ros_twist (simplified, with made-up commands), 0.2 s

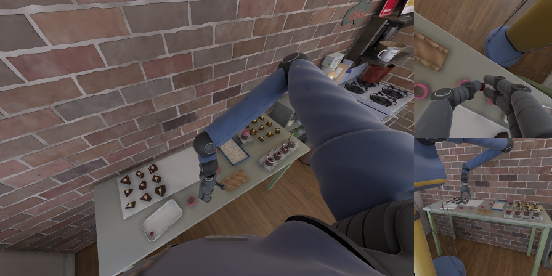R 400 -81 113, -9 1 -100, -73 68 8, 3, tips 0 -15 177, 15 10 178, -15 11 178. Base. Camera 134 -20 882, 64 -13 -76, -19 -98 0

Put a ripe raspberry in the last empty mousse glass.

twist: {linear: {x: 0.045, y: -0.232, z: 0.055}, angular: {x: 0.03, y: 0.02, z: 0.00}}
gripper: {position: 0.000}
thumb: {thumb_x: 0.000, thumb_y: 0.000, thumb_z: 0.000}
index: {index_x: 0.000, index_y: 0.000, index_z: 0.000}
middle: {middle_x: 0.000, middle_y: 0.000, middle_z: 0.000}
cmd_vel: {linear: {x: 0.000, y: 0.000}, angular: {z: 0.00}}
